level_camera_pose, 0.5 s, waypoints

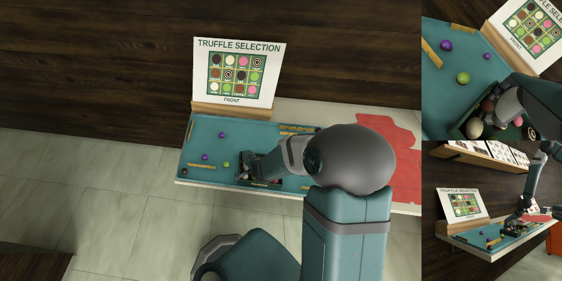R 159 766 338, 0 100 0, -4 0 100, 19, tips 15 23 125, 15 70 125, 7 44 68. Base. Head 55 58. Camera 797, 0 85 53, 100 0 0
R540691334500600500496500600019t500500500i500500500m500500500 B500500500 E500500

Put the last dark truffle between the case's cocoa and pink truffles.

R539686334500600500495500600018t500501500i500499500m500500503 E499500
